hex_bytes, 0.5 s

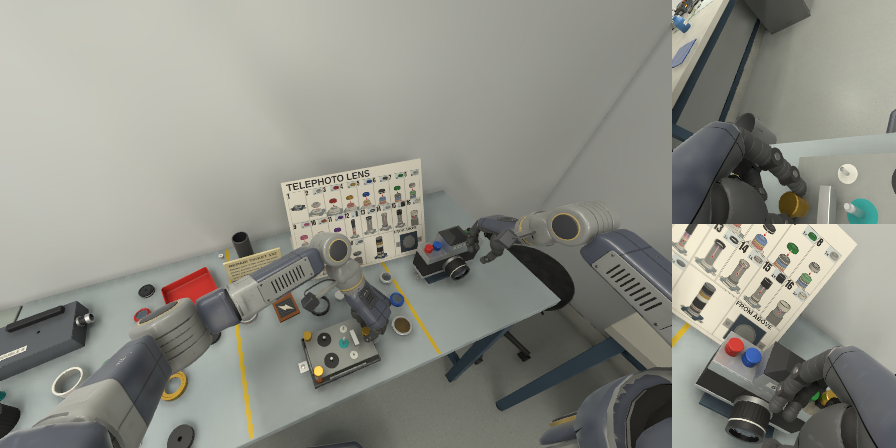R 344 511 410, 0 100 0, -28 0 96, 21, tips 14 29 124, 23 64 125, 7 65 125, -10 40 66, -21 39 60. L 71 628 270, 0 100 0, -81 0 59, 2, tips 4 -33 125, 27 -56 126, 6 -45 71, -10 -42 63, -21 -40 57. Base. Camera 702, 0 71 71, 100 0 0

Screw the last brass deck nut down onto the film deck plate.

800800800800800800C79800800800800800800800800800800800800800800800800800800800800800D828C586B80275879F801800800800800800800800800800800800800
